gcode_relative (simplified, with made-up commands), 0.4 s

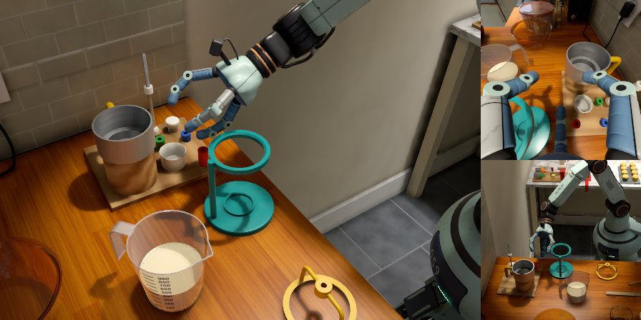R 539 -170 173, 80 32 -50, 10 -90 -41, 78, tips 0 -47 147, 40 23 146, -40 23 146. Base. Camera 502 537 713, -6 -74 -67, -100 7 0

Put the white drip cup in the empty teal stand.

G91 G1 X11.4 Y-30.9 Z-34.1 A24.0 B4.9 C-18.9 S77.9
